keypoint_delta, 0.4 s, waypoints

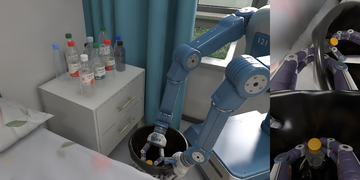R 73 826 663, -34 66 -67, -89 0 45, 24, tips 0 -22 145, 12 19 146, -12 19 146. L 128 786 577, -48 85 22, -1 -26 96, 1, tips 0 10 147, 12 -7 147, -12 -9 147. Camera 1045, 0 53 85, 100 0 0

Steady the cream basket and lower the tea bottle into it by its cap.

R500504501486500507513500493t500516494i500487496m500487495 L500500500500501496500499504t500469481i500523487m500523488
